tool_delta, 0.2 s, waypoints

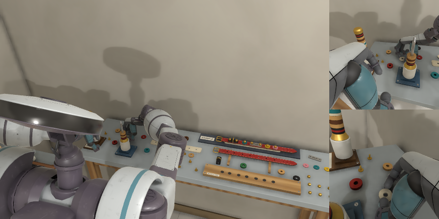R -300 1107 1339, -36 91 -22, -53 0 85, 14, tips 24 33 134, 26 78 136, 9 54 92. L -399 951 1113, 42 91 8, 21 -1 -98, 29, tips 24 -24 133, 25 -92 135, 9 -54 93. Camera 1934, -4 57 82, 100 7 0

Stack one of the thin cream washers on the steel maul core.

R519495463500500500486t501504498i501495498m500500497 L501500500500500500501t500500500i500500500m500500499
